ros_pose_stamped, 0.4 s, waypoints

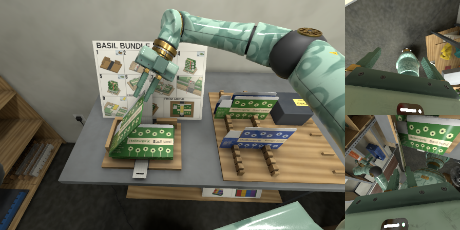R 482 -22 224, -46 61 -65, -23 -79 -57, 19. L 310 586 101, -6 -5 -100, 67 -74 0, 110. Base. Head -15 50. Camera 134 -20 538, 62 -17 -77, -26 -97 0
right_pose: {position: {x: 0.4820, y: -0.0223, z: 0.2243}, orientation: {x: -0.907, y: 0.031, z: 0.266, w: 0.326}}
right_gripper: {position: 0.0192}
left_pose: {position: {x: 0.3096, y: 0.5857, z: 0.1015}, orientation: {x: 0.933, y: 0.357, z: -0.037, w: 0.013}}
left_gripper: {position: 0.1100}
base: {forward: 0.0000, left: 0.0000, turn_left: 0.000}
head: {pan: -0.262, tilt: 0.872}

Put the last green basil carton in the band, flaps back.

right_pose: {position: {x: 0.4801, y: -0.0271, z: 0.2188}, orientation: {x: -0.908, y: 0.034, z: 0.260, w: 0.327}}
right_gripper: {position: 0.0299}
base: {forward: -0.0001, left: 0.0000, turn_left: 0.000}
head: {pan: -0.260, tilt: 0.872}
